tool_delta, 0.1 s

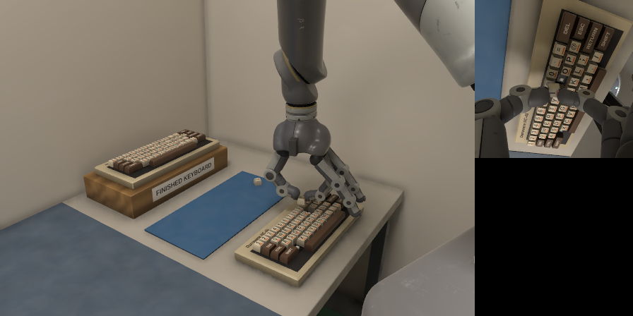R 134 431 760, 7 100 -2, 92 -7 -39, 9, tips 0 -17 158, 30 112 167, 0 14 160, -30 112 166. Camera 497, 0 41 91, 100 0 0

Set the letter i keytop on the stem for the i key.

R503515506499498523491t500502499i500500500m500498498r500500500
